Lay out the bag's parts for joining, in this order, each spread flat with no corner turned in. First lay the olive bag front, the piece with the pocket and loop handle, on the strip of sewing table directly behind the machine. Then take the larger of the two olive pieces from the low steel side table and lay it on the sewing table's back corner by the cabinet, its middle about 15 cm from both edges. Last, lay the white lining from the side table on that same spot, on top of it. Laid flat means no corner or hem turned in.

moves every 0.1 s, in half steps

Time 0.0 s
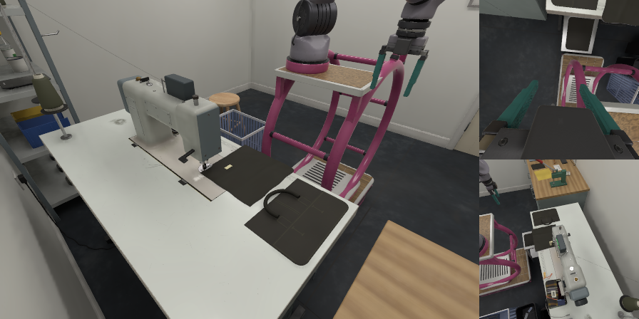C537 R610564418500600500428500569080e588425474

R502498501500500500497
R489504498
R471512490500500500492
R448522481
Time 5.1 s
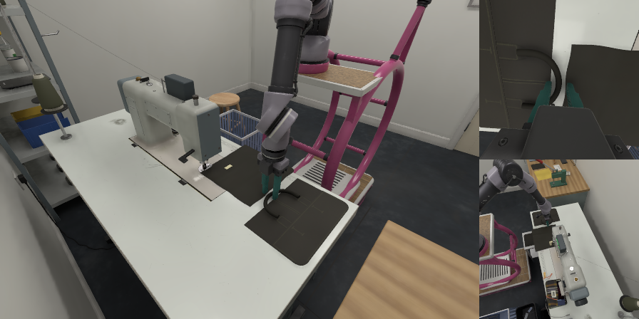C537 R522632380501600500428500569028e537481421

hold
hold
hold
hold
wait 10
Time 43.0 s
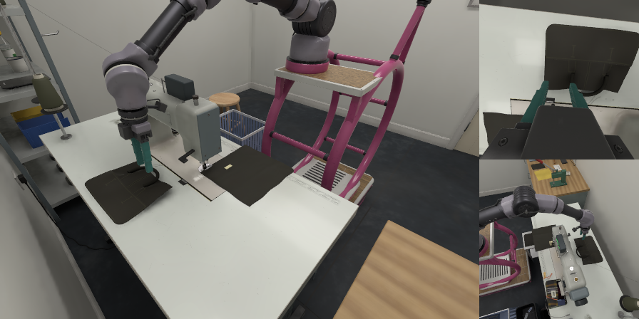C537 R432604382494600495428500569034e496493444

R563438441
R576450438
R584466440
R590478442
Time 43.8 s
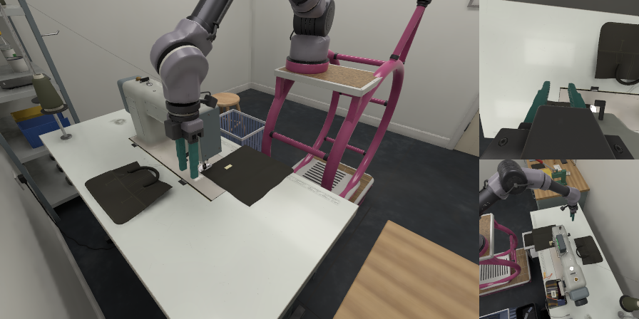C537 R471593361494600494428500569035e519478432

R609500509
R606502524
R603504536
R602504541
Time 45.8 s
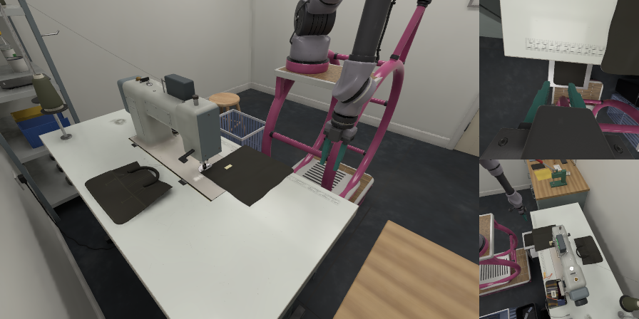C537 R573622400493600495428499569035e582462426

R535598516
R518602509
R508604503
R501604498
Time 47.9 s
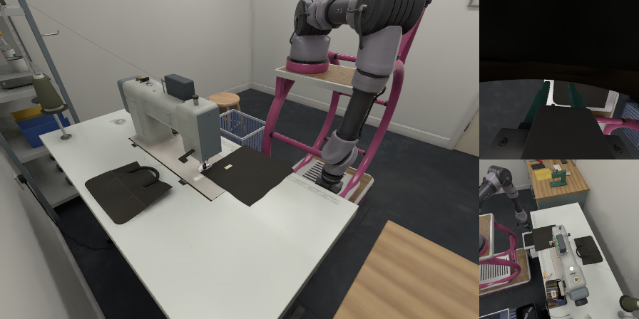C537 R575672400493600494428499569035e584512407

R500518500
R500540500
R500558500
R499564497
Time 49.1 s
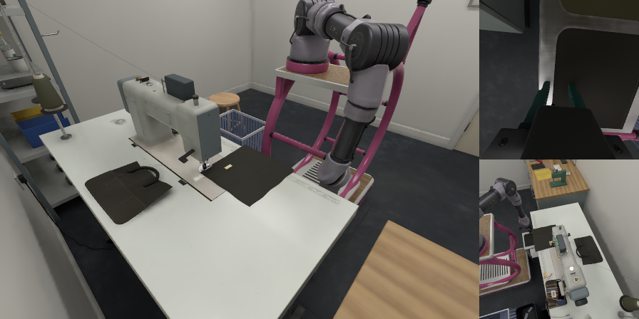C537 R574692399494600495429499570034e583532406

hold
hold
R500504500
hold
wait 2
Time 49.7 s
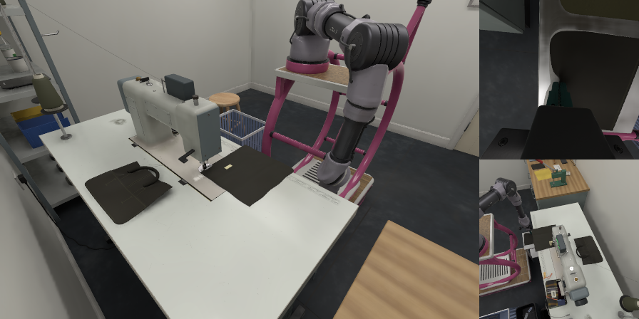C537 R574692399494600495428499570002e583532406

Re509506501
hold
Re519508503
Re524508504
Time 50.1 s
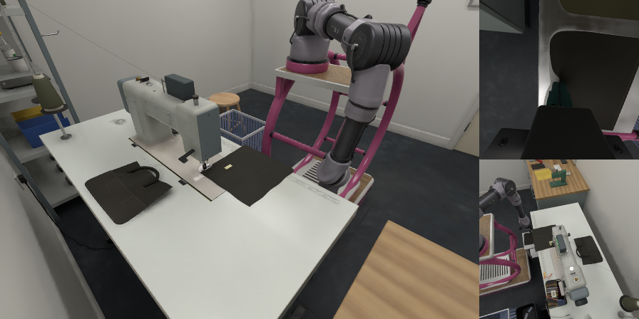C537 R574692399494600495429499570002e585532406

Re524508504
Re522508503
Re524508504
Re526510505
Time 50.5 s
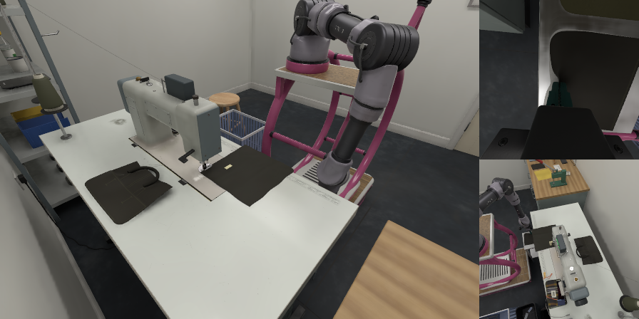C537 R574692399494600495429499570002e590532407

Re527510506
Re532512506
Re538514508
Re543516511
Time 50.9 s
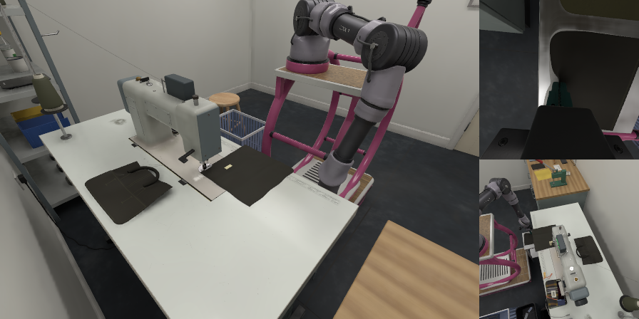C537 R574692399494600495429499570002e597533408

R501492503e541504510
R499472509e533482507
R495448516e524458504
R493430522500498500500e521440504
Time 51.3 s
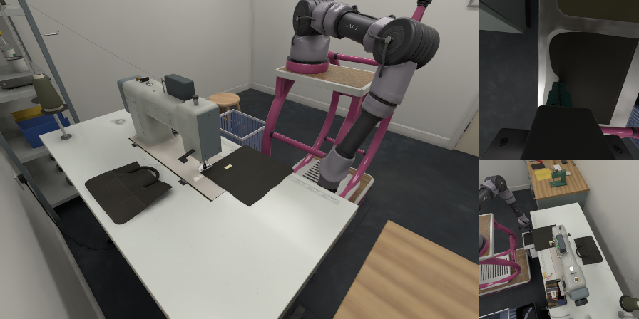C537 R574686401494600494429500570002e604530410

R495420523500494500500e520430506
R496416524502490501500e524428511
R500412529502482501500
R504404531502472501500
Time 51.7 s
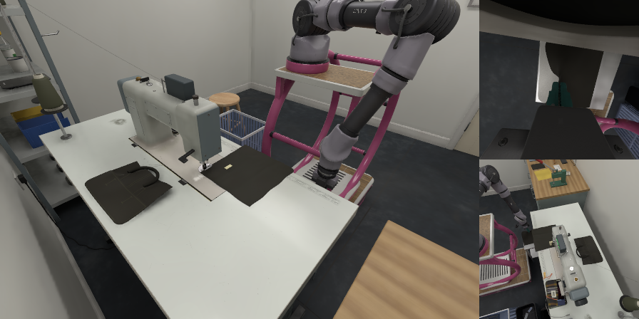C537 R573668406494600494423499564002e611514412

R505400529503466502500e536414528
R507400526503464502500
R510404521502464501500
R511408512503462499500e511414534
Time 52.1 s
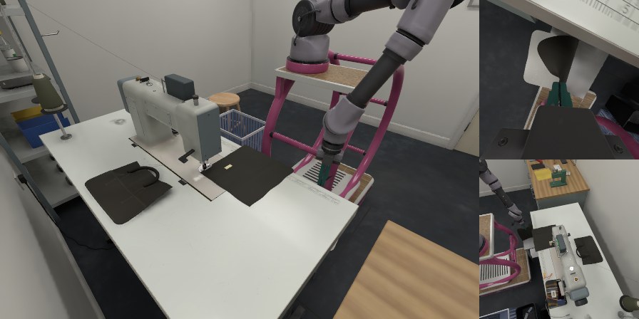C537 R575647411495600494409498541002e618495419

R511416505504462501500e501416532
R513420499506462499500e489418531
R512424496506464499500e485422531
R513426494506464499500e484426532
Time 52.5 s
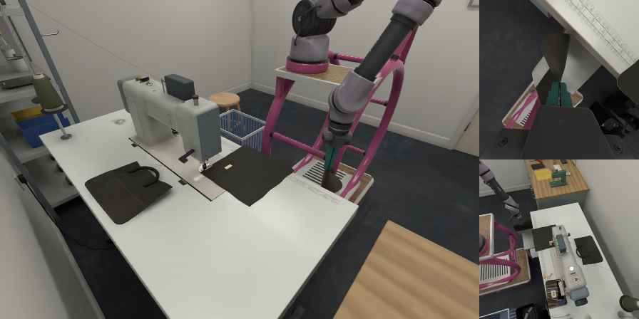C537 R577629411497600496401498513002e617477427

R513426492504464498500e490432537
R513424492504462498500e499436542
R512422493506462499500e509442549
R510418492504464501500e514446552
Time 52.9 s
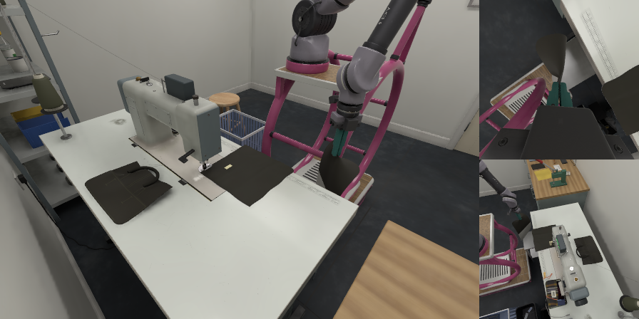C537 R580613409499600498401499485002e616462436

R510414492503462499500e513446556
R508410491503462499500
R507406490503462499500
R507404490500462500500
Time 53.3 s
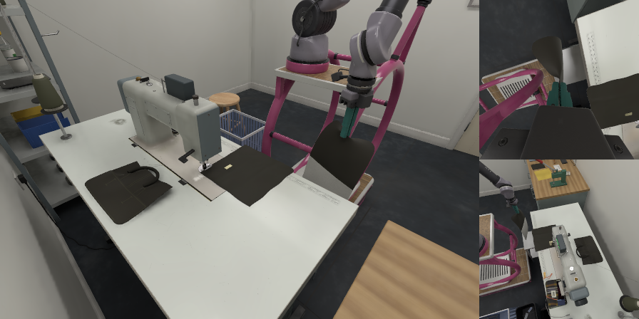C537 R582593407500600500410500457002e618450449

R502404489500464500500
R499404487500464500500
R493406481500462500500
R486410477500462500500
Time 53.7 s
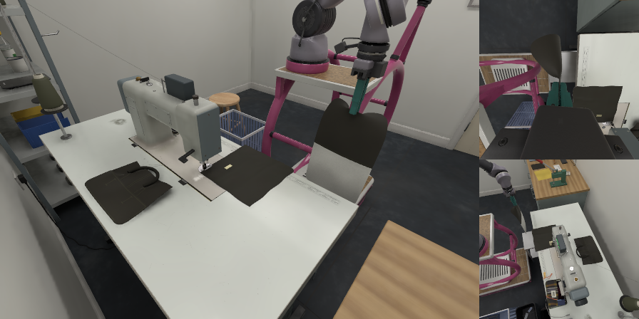C537 R581572403500600499425500434002e615439462

R474418471502464501500
R464422464502462501500
R453428455500462500500
R443434451500464500500
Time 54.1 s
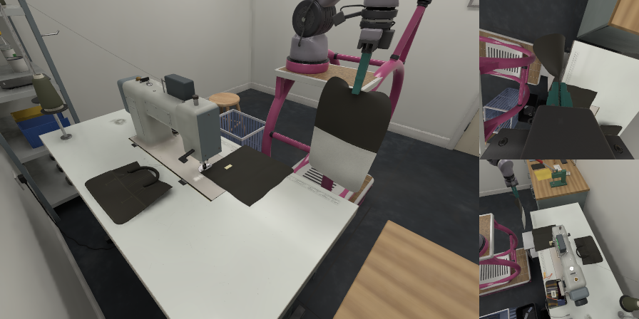C537 R573555395500600500447500415002e607434466

R435442446500464500500
R430448442500464500500
R424456441499464502500
R420466440497464501500
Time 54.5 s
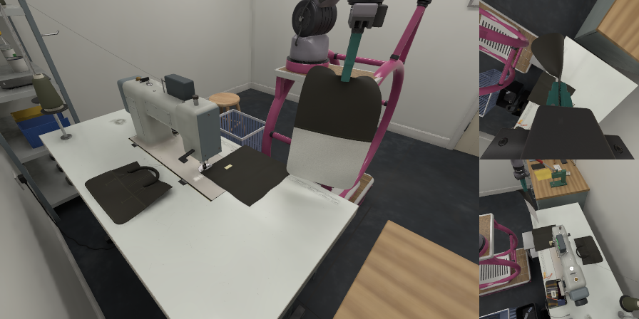C537 R558544383500600501472501404002e598435458

R417474441498466499500
R414484441500468500500
R413490443500468500500
R413496443497468501500
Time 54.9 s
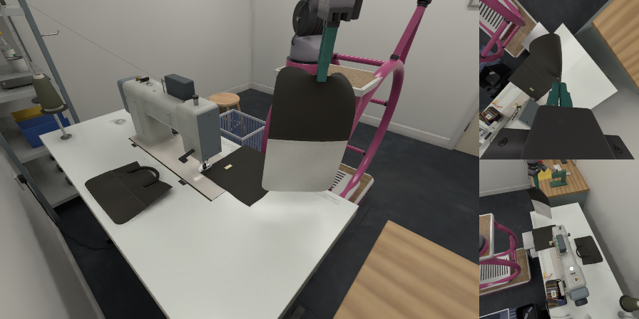C537 R539540369500600501497501400002e587442446

R411498442497470501500
R410498444500470500500
R409498450500470500500
R406500458498470499500
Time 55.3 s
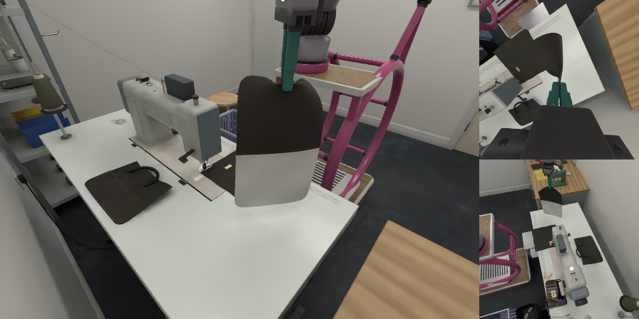C537 R519540357500600501521501402002e572452433

R402500467498470499500
R397500478500472500500
R397502493502474501500
R397504507503476499500
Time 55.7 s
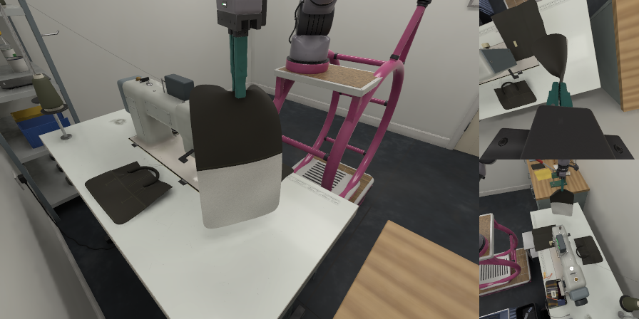C537 R499541351501600502539501408002e554463427

R398502522503478499500
R400504533503480499500
R403504542503484499500
R403506546503484499500
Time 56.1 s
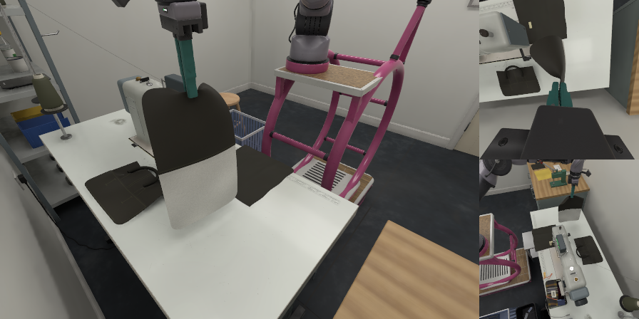C537 R474542358501600505554504416002e538470427

R407506547504484498500
R414504544506486499500
R427502538504488501500
R447502530502492501500
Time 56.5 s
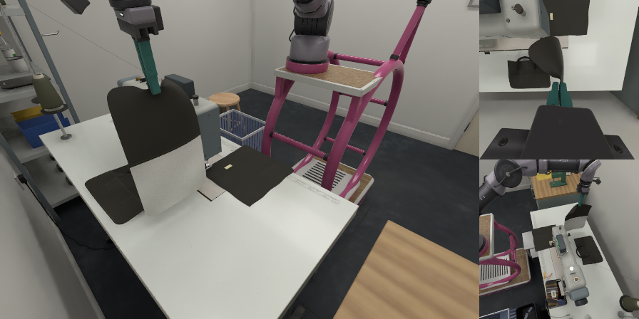C537 R455544367501600508563506423002e524477429

R469500518500494500500
R487498508
hold
hold
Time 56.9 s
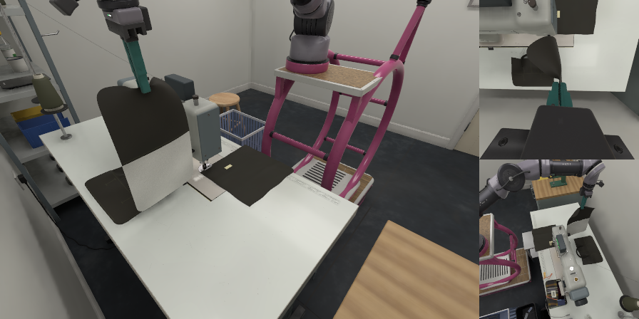C537 R450544369501600508565506424002e520479430

hold
hold
hold
R506496499
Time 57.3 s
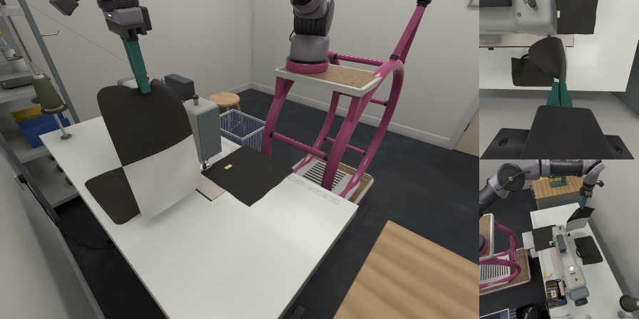C537 R450544369501600508565506424002e520479430

hold
hold
hold
hold
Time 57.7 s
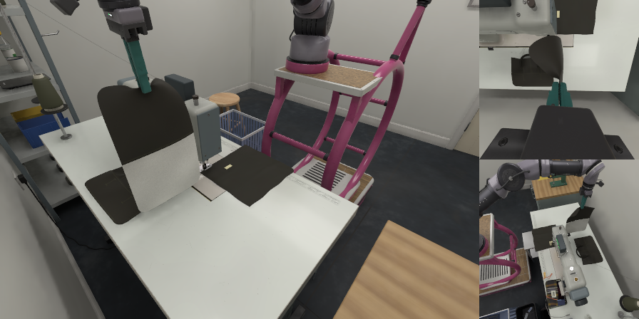C537 R451544369501600508565506424002e521479430

hold
hold
hold
hold
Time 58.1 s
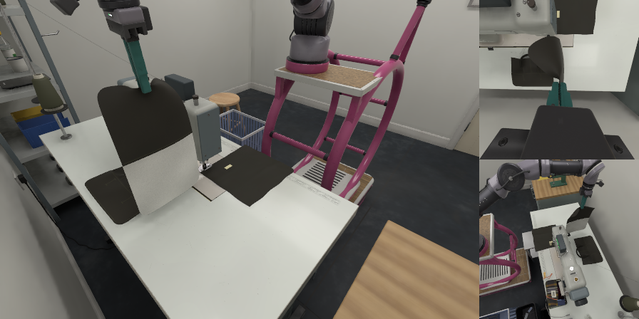C537 R451544369501600508565506424002e521479430

hold
hold
hold
hold
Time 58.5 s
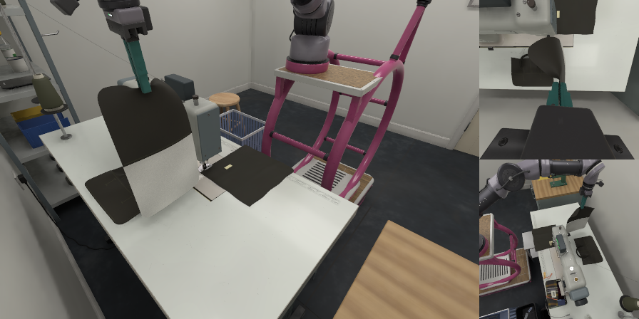C537 R451544369501600508565506424002e521479430

hold
R507516497502500501500
R514540490503498502500
R522564481506498506500
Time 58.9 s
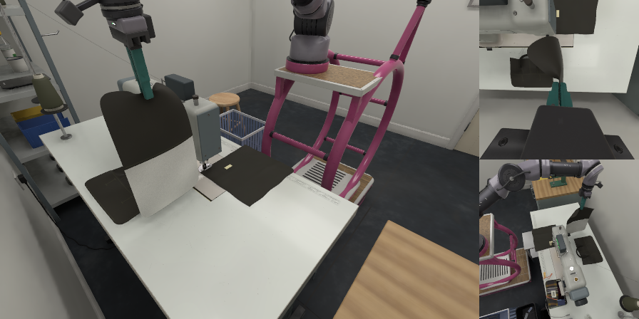C537 R452549368501600510565507425002e522481429

R528574475505498508500e527524473
R535582468505496510500
R540578461506496513500
R545576453506494516500
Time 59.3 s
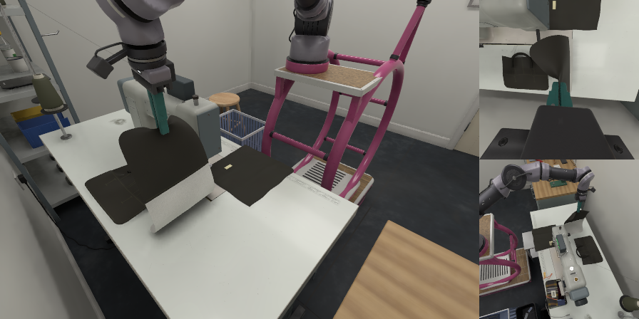C537 R459566361493599514566515427002e529488421

R545572453505494518500
R546566451505496518500
R547560450504496519500
R547554450503496521500
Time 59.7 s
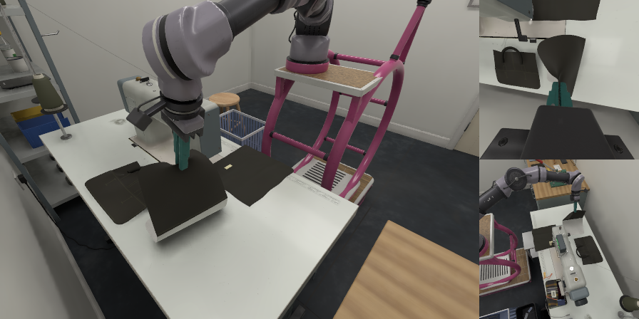C537 R468582350480596518566527430002e540499414

R546548451503496521500
R544544450500496519500
R547544450497496519500
R547540450495496518500
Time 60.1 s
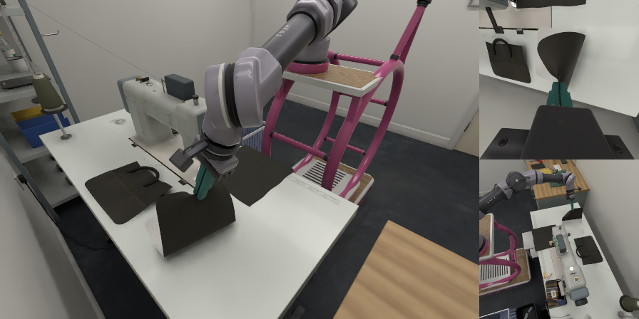C537 R479593339465592517563537432002e550511409

R546538451493496514500
R544536450491496511500
R544536450487496508500
R542540454484496506500
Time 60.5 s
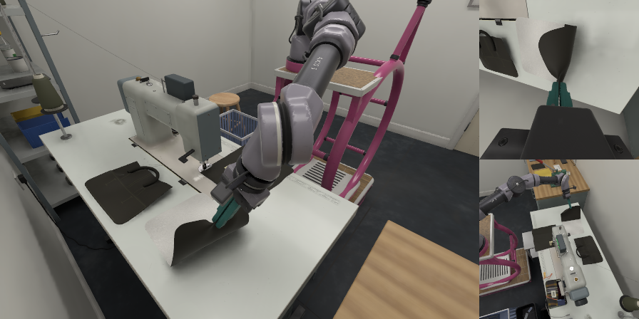C537 R488602327457589510562538431002e556522406

R540542457483496503500
R537544462483496501500
R531548468483496501500
R529550471481496500500e520514499
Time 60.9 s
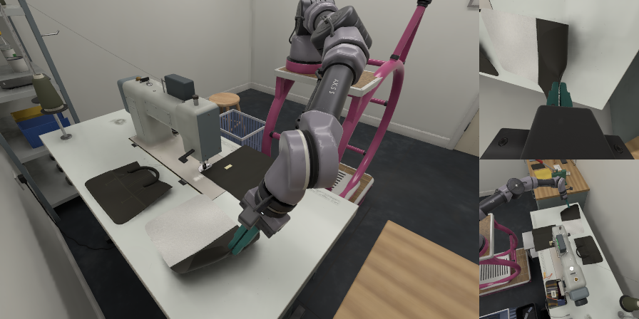C537 R496612319455589498563530428002e562528406

R526552474481496497500
R521542478483496496500
R518532483488496497500
R511518490492498497500
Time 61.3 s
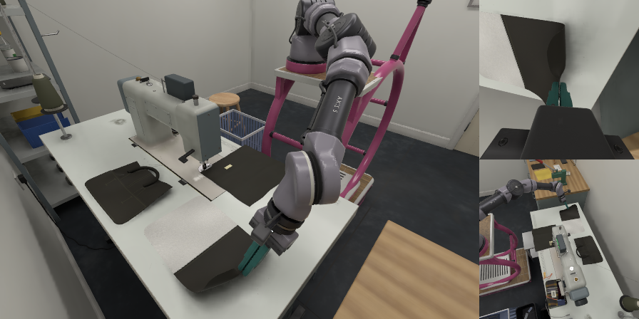C537 R501622313457589486565520427002e565531406

hold
hold
hold
hold
R501496503
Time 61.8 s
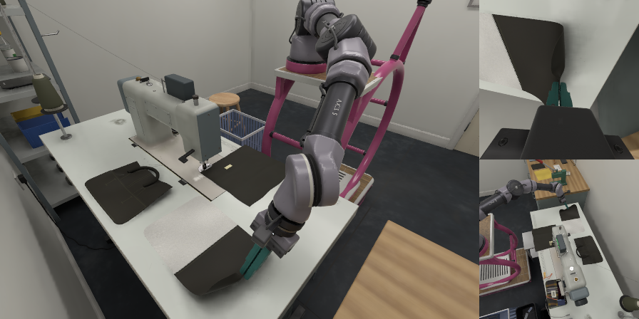C537 R501623313458589485566519427002e565531406

R499496504
hold
hold
hold
R499498502499500502523
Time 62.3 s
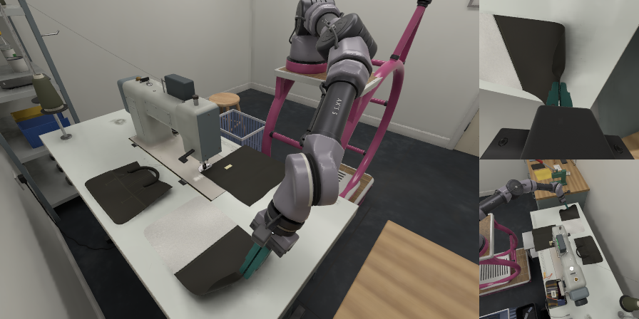C537 R501623313458589485566519427002e565531406

hold
R501496503
hold
hold
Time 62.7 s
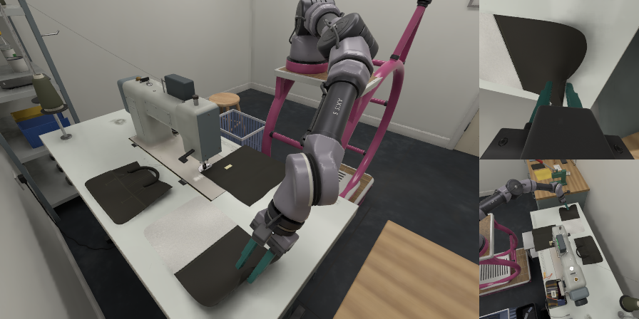C537 R501623313457589485566519427025e566530406

hold
hold
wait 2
R513480494498498499500
R525460488495498497500
